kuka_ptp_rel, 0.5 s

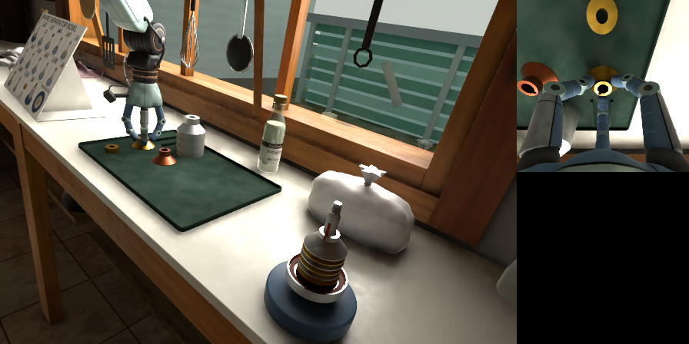R joints -51 35 93 -8 48 -34, 331 417 29, 0 -1 -100, 0 100 -1, 31, tips 0 -23 147, 20 11 147, -21 12 147. Torso joints 280. Base. Camera 326 -442 351, 34 84 -41, 94 -30 16

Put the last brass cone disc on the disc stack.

GRIP(8.6)
SET_thumb({thumb_x 0.0, thumb_y 8.6, thumb_z -2.3})
SET_index({index_x -10.2, index_y -5.5, index_z -3.8})
SET_middle({middle_x 9.6, middle_y -5.6, middle_z -4.0})
